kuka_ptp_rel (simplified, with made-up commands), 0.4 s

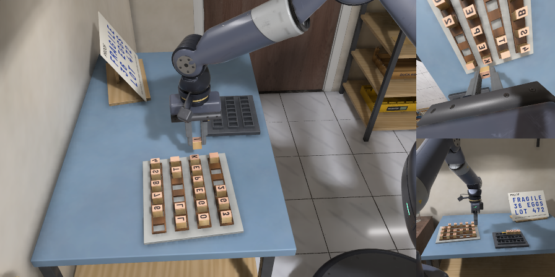R joints 1 62 59 1 59 67, 638 -7 79, -1 1 -100, 93 38 -1, 21. Torso joints 549. Camera 406 643 698, 22 -71 -67, -96 -29 -1

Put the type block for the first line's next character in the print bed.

PTP_REL {A1 8.11, A2 0.94, A3 -2.05, A4 -0.53, A5 1.07, A6 -6.06}
GRIP(11.2)
